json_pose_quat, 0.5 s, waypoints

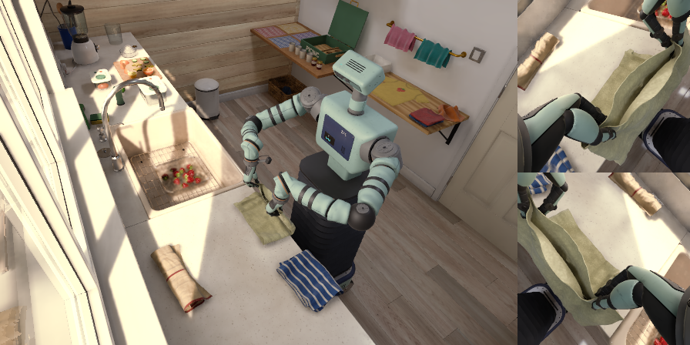R 409 -88 1010, -54 3 -84, 83 15 -53, 0, tips 13 34 106, 19 44 106, 6 43 107. L 411 97 1011, -55 -2 -84, -83 17 53, 0, tips 13 -31 105, 18 -41 105, 6 -41 106. Base. Camera 998 826 2063, -40 -62 -67, -86 50 6
{"right": {"position": [0.409, -0.088, 1.010], "rotation": [0.224, -0.628, -0.725, 0.172], "gripper": 0.000, "thumb": [0.013, 0.034, 0.106], "index": [0.019, 0.044, 0.106], "middle": [0.006, 0.043, 0.107]}, "left": {"position": [0.411, 0.097, 1.011], "rotation": [0.224, 0.619, -0.732, -0.176], "gripper": 0.000, "thumb": [0.013, -0.031, 0.105], "index": [0.018, -0.041, 0.105], "middle": [0.006, -0.041, 0.106]}, "base": [0.000, 0.000, 0.000]}

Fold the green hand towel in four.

{"right": {"position": [0.436, -0.088, 0.990], "rotation": [0.266, -0.619, -0.707, 0.216], "thumb": [0.015, 0.061, 0.095], "index": [0.016, 0.026, 0.098], "middle": [0.004, 0.033, 0.102]}, "left": {"position": [0.438, 0.097, 0.990], "rotation": [0.265, 0.610, -0.713, -0.222], "thumb": [0.016, -0.055, 0.095], "index": [0.016, -0.026, 0.098], "middle": [0.004, -0.033, 0.101]}, "base": [0.000, 0.000, -0.001]}
